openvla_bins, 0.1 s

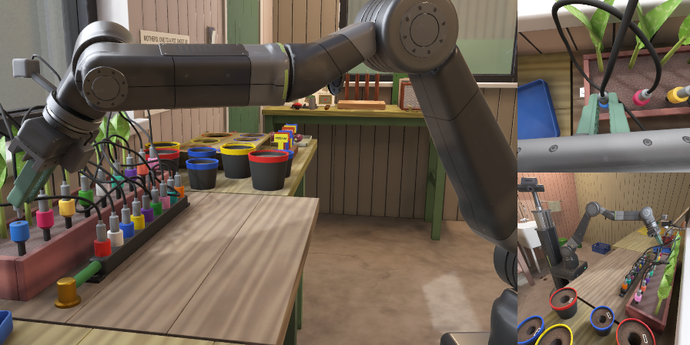R -315 30 683, -59 75 29, 19 -22 96, 12. Base. Camera 314, 0 -98 -22

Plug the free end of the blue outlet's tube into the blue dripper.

128 130 128 128 128 128 0 128 128 128
